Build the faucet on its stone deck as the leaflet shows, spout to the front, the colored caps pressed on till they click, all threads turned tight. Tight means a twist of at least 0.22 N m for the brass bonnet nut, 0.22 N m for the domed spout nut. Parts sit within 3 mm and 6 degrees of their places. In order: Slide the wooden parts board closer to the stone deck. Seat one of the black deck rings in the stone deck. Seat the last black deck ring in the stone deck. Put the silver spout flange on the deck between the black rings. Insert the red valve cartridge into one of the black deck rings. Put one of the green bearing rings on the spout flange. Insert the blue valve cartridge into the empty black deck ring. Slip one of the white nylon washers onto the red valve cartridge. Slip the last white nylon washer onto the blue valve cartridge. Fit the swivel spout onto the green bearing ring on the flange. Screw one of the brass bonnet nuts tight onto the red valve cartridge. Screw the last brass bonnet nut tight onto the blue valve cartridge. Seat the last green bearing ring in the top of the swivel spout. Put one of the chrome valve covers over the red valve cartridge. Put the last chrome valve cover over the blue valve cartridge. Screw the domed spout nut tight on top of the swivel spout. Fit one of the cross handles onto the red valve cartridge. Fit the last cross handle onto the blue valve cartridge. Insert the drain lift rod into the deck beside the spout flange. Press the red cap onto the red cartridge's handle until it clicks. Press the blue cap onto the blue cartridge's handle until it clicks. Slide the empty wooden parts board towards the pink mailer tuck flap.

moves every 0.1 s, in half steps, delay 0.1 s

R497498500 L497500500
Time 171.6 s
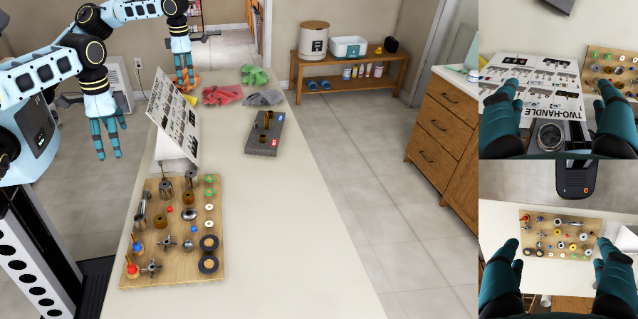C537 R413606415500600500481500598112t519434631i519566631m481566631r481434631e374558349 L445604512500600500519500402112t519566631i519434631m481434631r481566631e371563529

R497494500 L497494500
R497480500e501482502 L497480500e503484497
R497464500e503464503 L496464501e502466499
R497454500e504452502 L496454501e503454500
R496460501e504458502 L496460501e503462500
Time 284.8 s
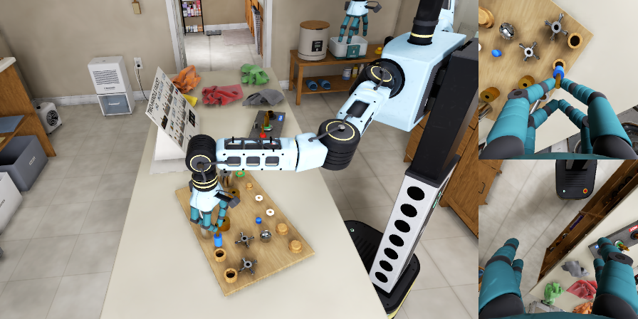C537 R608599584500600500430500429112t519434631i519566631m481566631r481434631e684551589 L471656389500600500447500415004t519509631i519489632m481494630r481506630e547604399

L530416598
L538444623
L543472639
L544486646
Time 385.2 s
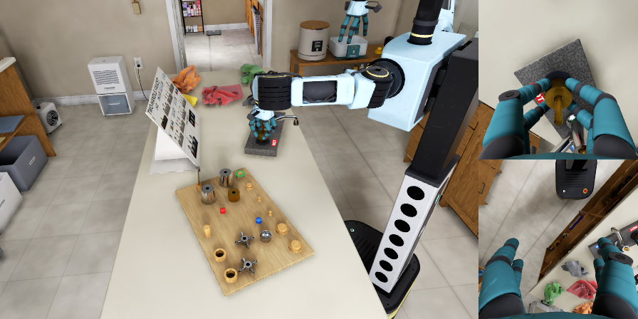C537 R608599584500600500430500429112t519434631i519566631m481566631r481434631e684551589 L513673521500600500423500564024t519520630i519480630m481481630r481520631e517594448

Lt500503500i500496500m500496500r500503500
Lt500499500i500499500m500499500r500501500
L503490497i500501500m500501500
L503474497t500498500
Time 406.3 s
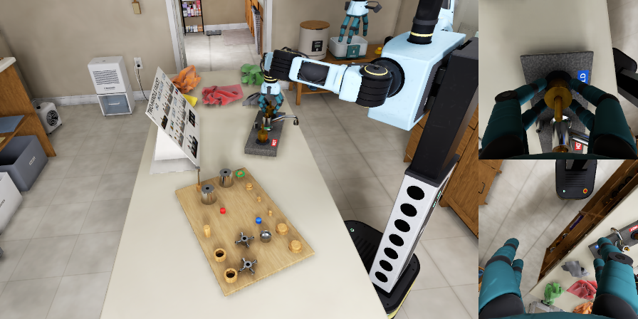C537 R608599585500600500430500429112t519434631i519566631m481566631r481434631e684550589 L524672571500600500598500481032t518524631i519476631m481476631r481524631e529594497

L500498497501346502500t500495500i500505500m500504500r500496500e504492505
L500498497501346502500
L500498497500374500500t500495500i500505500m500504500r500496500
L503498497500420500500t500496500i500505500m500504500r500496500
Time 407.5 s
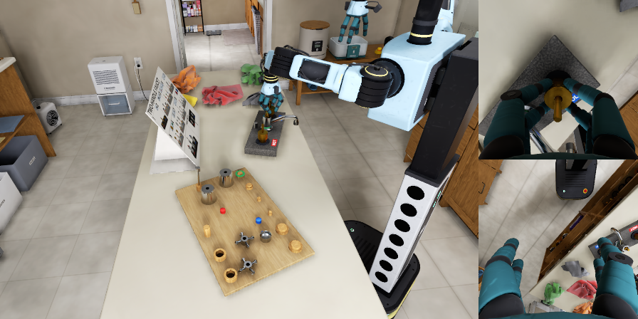C537 R608599585500600500430500429112t519434631i519566631m481566631r481434631e684551589 L524672570500600500586500551015t520515629i519484630m481484630r481516630e530593497

L502496499500654500500t499478489i500533480m500533481r500468481e500506497
L502496499502654499500m500532481
L502496499502652499500
L502496499500652500500t498479490i500532481m500531482r500469482e500510500
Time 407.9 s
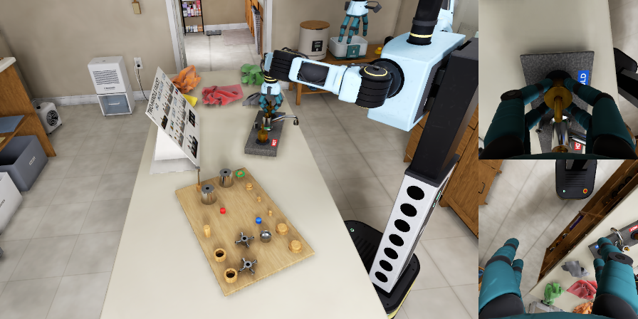C537 R608599585500600500430500429112t519434631i519566631m481566631r481434631e684551589 L524672570500600500593500462014t520515629i519485630m481485630r481515630e529594497

L502496499500652500500
L502496499500654500500e500506500
L502496499500654500500
L502496499500654500500
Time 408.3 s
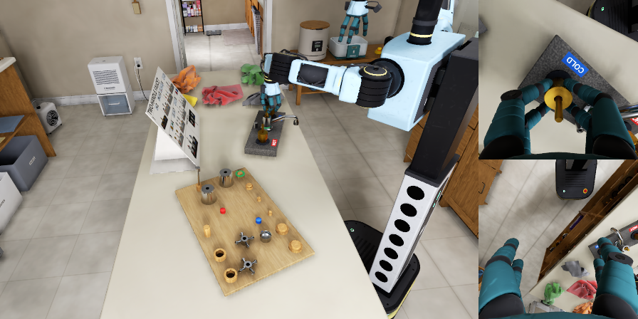C537 R608599584500600500430500429112t519434631i519566631m481566631r481434631e684551589 L524672570500600500544500410014t520515629i519485630m481485630r481515630e529596496

L502496499500652500500t499480491i501531482m501530483r501470483e501502502
L502496499500652500500
L502496499500652500500
L502496499500654500500
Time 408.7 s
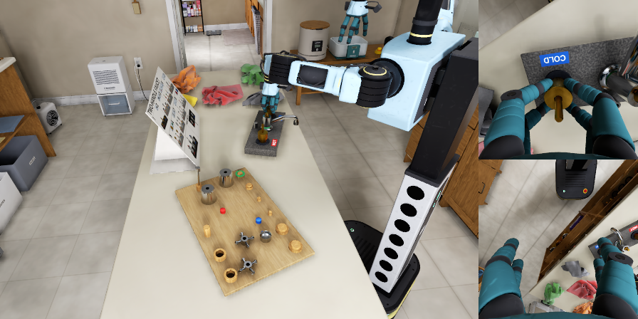C537 R608599584500600500430500429112t519434631i519566631m481566631r481434631e684551589 L524672570500600500463500407014t520515629i519485630m481485630r481515630e528597496

L500496497500654500500e501504502
L500496497500654500500i501530483m501529484r501471484
L500498497500652500500
L500498497500652500500t498481491i501530483m501528484r501472484
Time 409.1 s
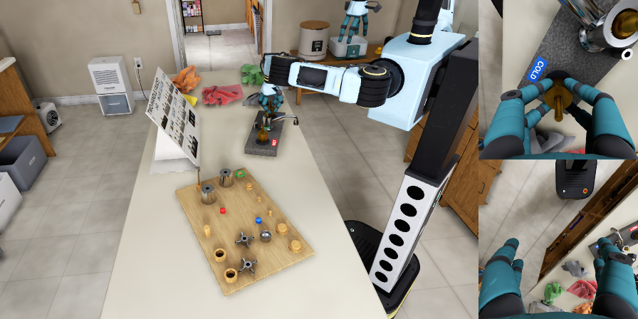C537 R608599584500600500430500429112t519434631i519566631m481566631r481434631e684551589 L524672570500600500406500465014t520515630i519485630m481485630r481515630e528598496

L500496497500652500500i501530483m501528484r501472484e502504499
L502496499501654502500i501529484m501528485r501472485
L502496499501654502500t499490497i501516494m501515494r501485494
L502496499501654502500t501500500i500501500m500501500r500501500e501502504
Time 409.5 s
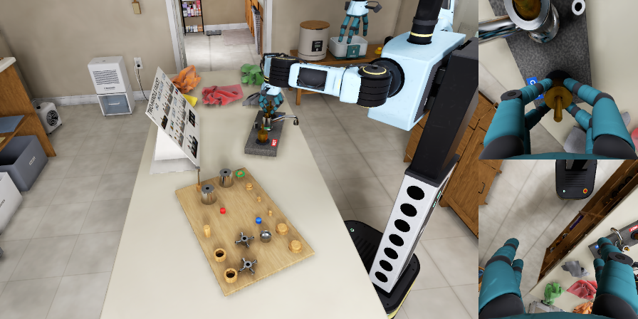C537 R608599585500600500430500429112t519434631i519566631m481566631r481434631e684550589 L524672570501600500411501545015t520515630i519485630m481485630r481515629e528599496

L502498499500628500500t500502500i500498500m500498500r500502500
L502498499500584500500t500504500i500497500m500496500r500504500
Li500498499
hold
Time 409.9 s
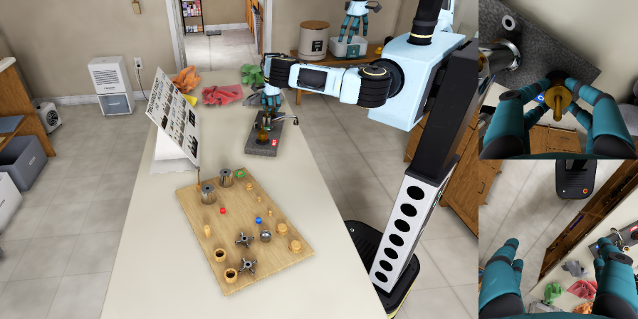C537 R608599584500600500430500429112t519434631i519566631m481566631r481434631e684551589 L524672570500600500473500596021t520518630i519480631m481482630r481518630e528599496

Li500500499
hold
L500498497500492500500
L500498497500454500500
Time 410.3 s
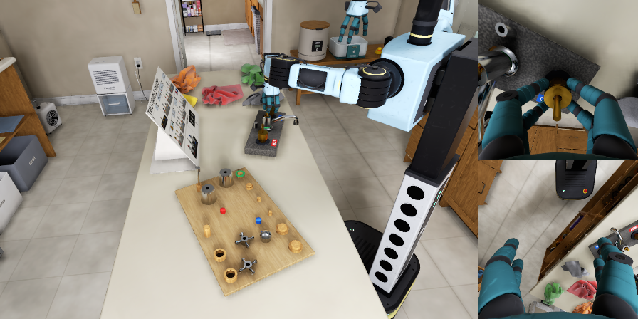C537 R608599585500600500430500429112t519434631i519566631m481566631r481434631e684551589 L524672571500600500479500598025t520520630i519479630m481480630r481520630e528599496

L500498497500410500500e503496503
L500500497500374500500
L502500496500358500500
L502500499500352500500e504494505
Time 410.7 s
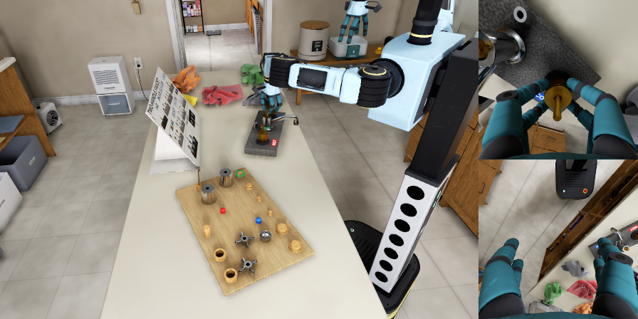C537 R608599585500600500430500429112t519434631i519566631m481566631r481434631e684551589 L524672570500600500445500584024t520520630i519479630m481480630r481520630e528599496

L502498499500350500500t500501500i500499500r500501500
L502498499500348500500t499502500i500499500m500499500r500502500
L500498497500348500500i500499500
L502498496500348500500i500499500e502496506
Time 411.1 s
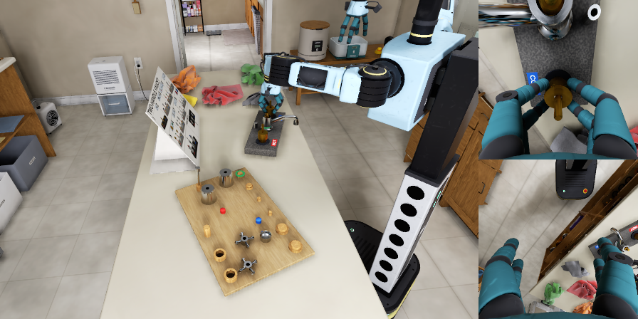C537 R608599585500600500430500429112t519434631i519566631m481566631r481434631e684551589 L524672571500600500402500518026t520521630i519479630m481479630r481521630e528598496

L500498497500350500500
L500498497500350500500i500499501
L500500497500350500500t500501501m500499501r500501501e503494503
L500500497500348500500i500499501m500498501
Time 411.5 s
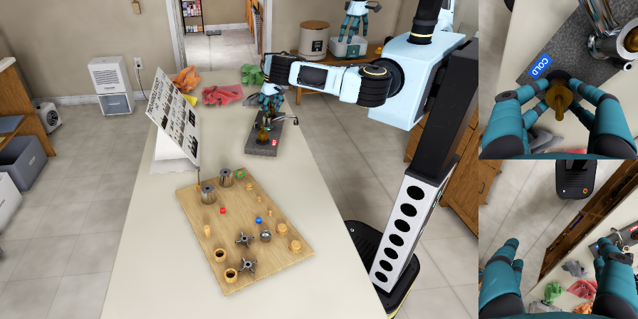C537 R608599585500600500430500429112t519434631i519566631m481566631r481434631e684551589 L524672571500600500420500440028t519522630i519478630m481479630r481522630e529597496

L500498497500348500500t500501501
L502498499500348500500
L500498497500350500500t500501500e501494504
L500498497500350500500
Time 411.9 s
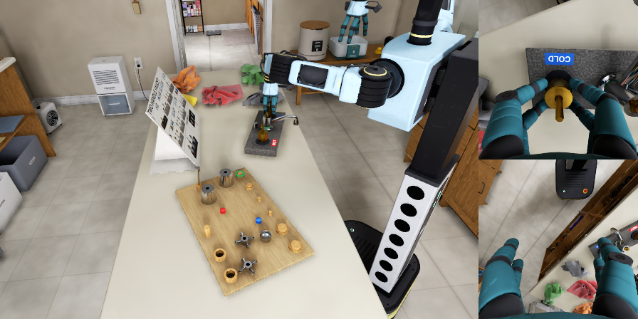C537 R608599585500600500430500429112t519434631i519566631m481566631r481434631e684551589 L524672570500600500480500402030t519523631i519477631m481477631r481523631e529597496

L500498497501350502500
Re497500503 L503500497501348502500e503492503
L503500497501348502500
L500498497502348499500
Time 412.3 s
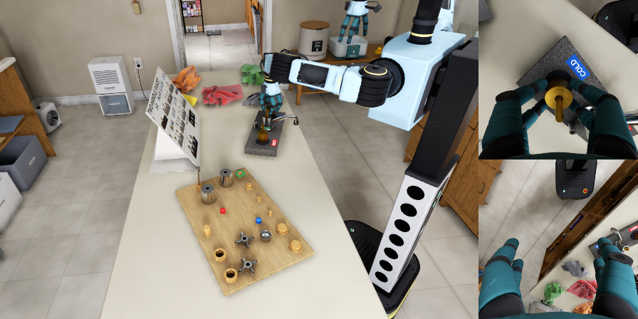C537 R608599585500600500430500429112t519434631i519566631m481566631r481434631e684551589 L524672570500600500566500425031t519524631i519477631m481477631r481523631e529596497

Re496502501 L500498497500350500500e504490505
L500498497500350500500
L500498497500350500500
L500498497501348502500e505488506
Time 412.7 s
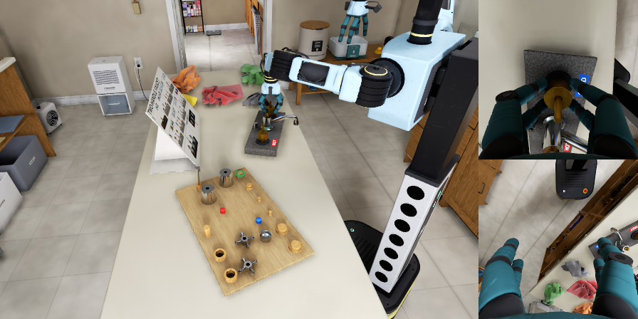C537 R608599585500600500430500429112t519434631i519566631m481566631r481434631e684551590 L524672571500600500600500497031t519524631i519477631m481477631r481523631e529594497

L500498497501348502500t500495500i500505500m500505500r500495500
L500498497501348502500
L500498497500358500500t500495500m500505500r500495500
L500498497500398500500t500498499i500503499m500504499r500497499
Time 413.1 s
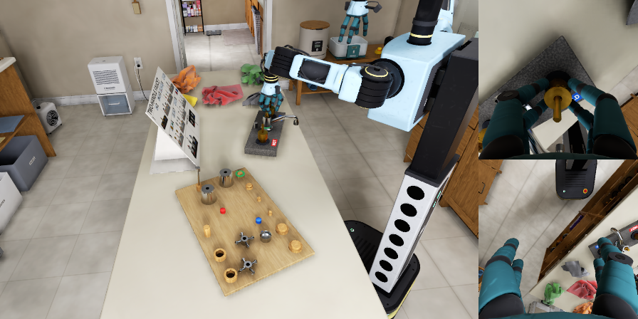C537 R608599585500600500430500429112t519434631i519566631m481566631r481434631e684551589 L524672571500600500570500571025t519520631i519480631m481479631r481520631e530592498

L502498499500444500500t500491497i500514495m500515494r500486495
L502500499500488500500t500482492i500527487m500529486r500472487
L502498499500518500500t500477488i500535479m500537478r500464479e504498505
L502498499500560500500t499481491i500531483m500532482r500469483
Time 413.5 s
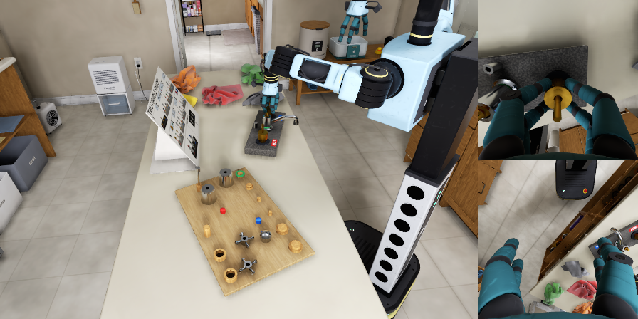C537 R608599585500600500430500429112t519434631i519566631m481566631r481434631e684551589 L524672570500600500534500594018t519517630i519483630m481482631r481517630e530592498

L502498499500600500500t499487494i500524488m500526487r500476487
L502496499500628500500m500525487e499510498
L502498499502642499500t498485494i500527486m500529485r500473485
L502498499502646499500t498482491i500531482m500532481r500469481e499508498
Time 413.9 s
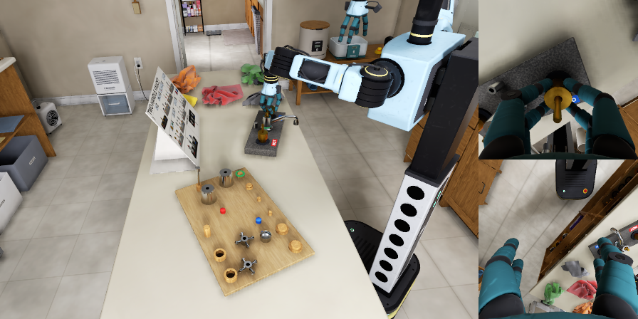C537 R608599584500600500430500429112t519434631i519566631m481566631r481434631e684551590 L524672570500600499570501572014t520515629i519484630m481484630r481516630e530593498

L502498499502648499500t499481491i500532481m500534479r500467480
L502498499500650500500
L502496499500650500500e500506497
L502496499500648500500m500533480
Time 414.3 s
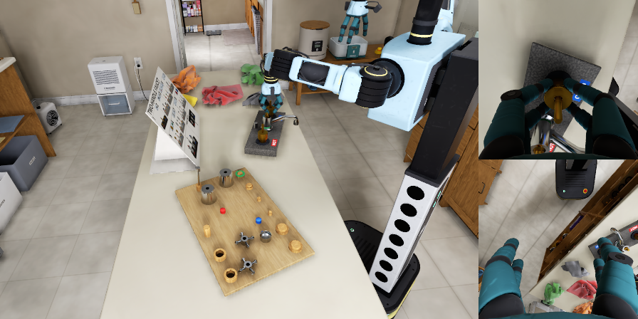C537 R608599584500600500430500429112t519434631i519566631m481566631r481434631e684551590 L524672570500600500600500500014t520515629i519485630m481484630r481515630e529594497

L502496499502648499500
L502498499502648499500i500530482m500532481r500469481
L502496499500648500500e498510501
L502496499500648500500t498485492i500528484m500530483r500471483
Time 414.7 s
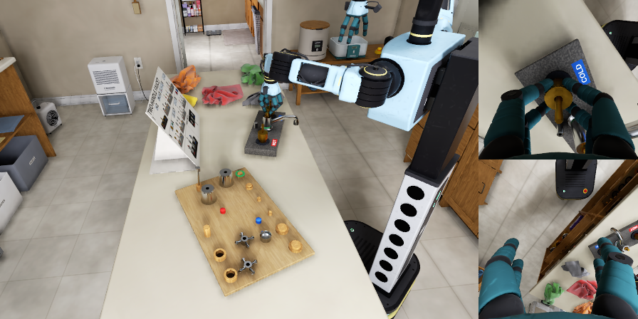C537 R608599585500600500430500429112t519434631i519566631m481566631r481434631e684551590 L524672570500600500569500428012t521513629i519485629m481484630r481516630e529596497

L502498499500648500500t498486493i500527485m500528484r500472484e502504506
L502498499500648500500i500526486m500528485r500472485
L500496497500648500500
L500496497500650500500e500508500
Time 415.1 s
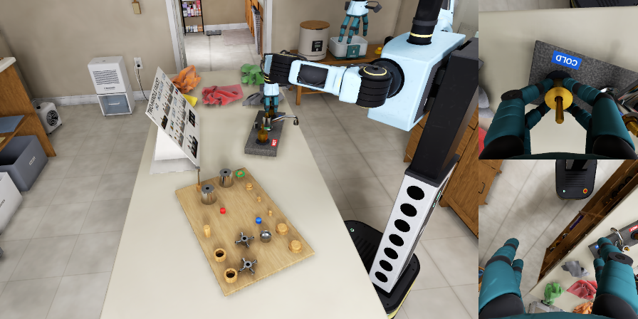C537 R608599585500600500430500429112t519434631i519566631m481566631r481434631e684551589 L524672571500600500496500400012t521513629i519485629m481484630r481516630e529597497

L500496497500650500500t498485493i500527485m500529484r500471484
L500498497500648500500e501504504
L500498497500648500500
L500496497500648500500
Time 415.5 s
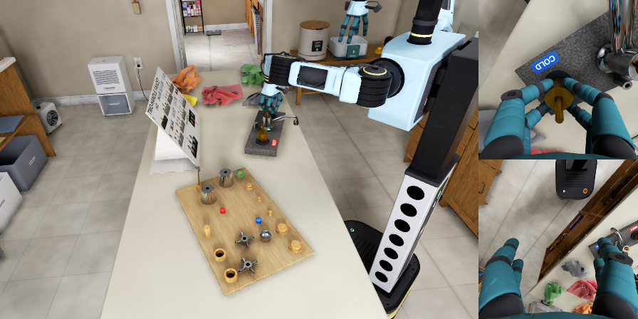C537 R608599585500600500430500429112t519434631i519566631m481566631r481434631e684551590 L524672570500600500431500427012t521513629i519485629m481484630r481516630e528598496

L500496500500648500500e503504503
L500498500500648500500
L500498500498648501500
L500498500498648501500e504504502
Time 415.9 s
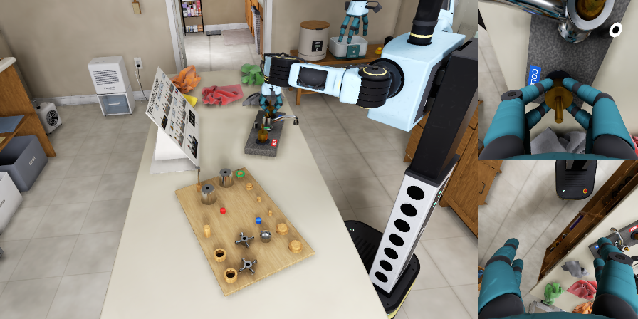C537 R608599584500600500430500429112t519434631i519566631m481566631r481434631e684551589 L524672570500600500400500509012t521513629i519485629m481484630r481516630e528598496

L500496500500650500500i500526486m500528485r500472485
L500496500500650500500t498491496i500519491m500521490r500479490
L500496500500642500500t498501500i500504498m500505497r500495497e502502499
L502498499501604502500t498509502i500493501m500494501r500506501
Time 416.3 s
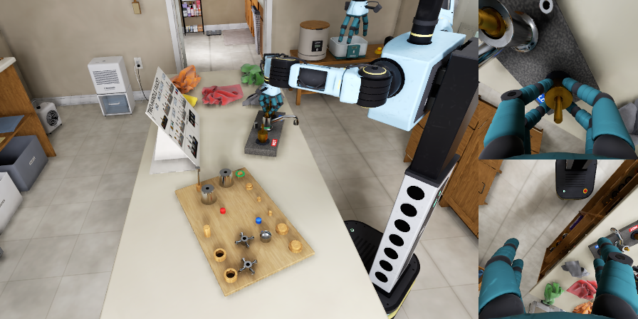C537 R608599584500600500430500429112t519434631i519566631m481566631r481434631e684551590 L524672570500600500438500578012t521513629i519485630m481484630r481516630e528599496

Lt498510502i500491501m500493501r500508501
L502498499t499510502i500492501m500493501r500508501
Lt499505501i500494501m500494501r500505501
L500498497500502500500t500501500i500498500m500498500r500501500
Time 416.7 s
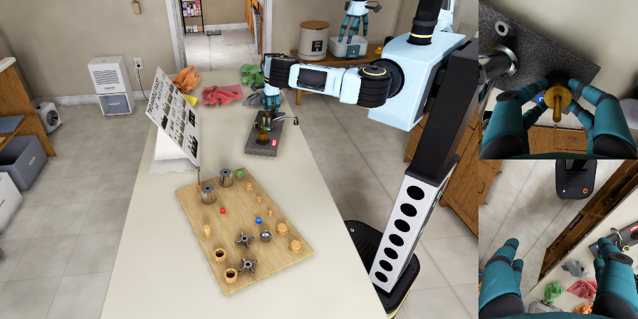C537 R608599585500600500430500429112t519434631i519566631m481566631r481434631e684551589 L524672571500600500478500598030t519523631i519477631m481478631r481522631e528599496

Li500501500
Lt500498500m500501500
Lt500499500
L500500497500476500500
L500500497500432500500
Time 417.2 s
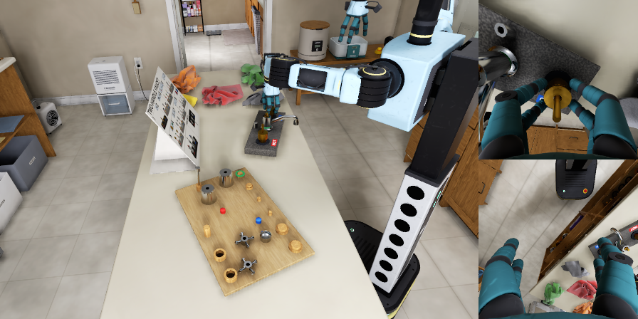C537 R608599585500600500430500429112t519434631i519566631m481566631r481434631e684551589 L524672571500600500479500598031t519524631i519476631m481476631r481524631e528599496

L500500497500390500500e504498507
L502498496500364500500
L502498496500354500500
L502498499500350500500e504494502
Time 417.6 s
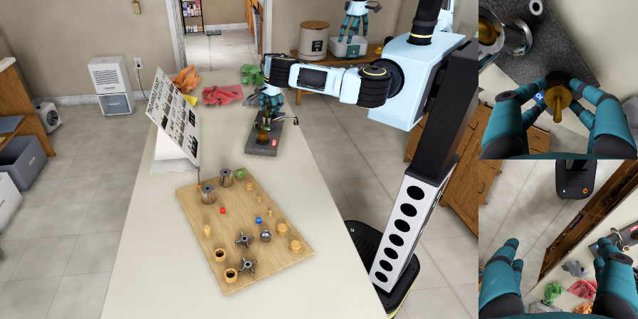C537 R608599585500600500430500429112t519434631i519566631m481566631r481434631e684551589 L524672570500600500438500578031t519524631i519477631m481476631r481524631e528599496

L502498499500348500500
L502498499500348500500
L500498497500348500500e503496503
L500500497500350500500
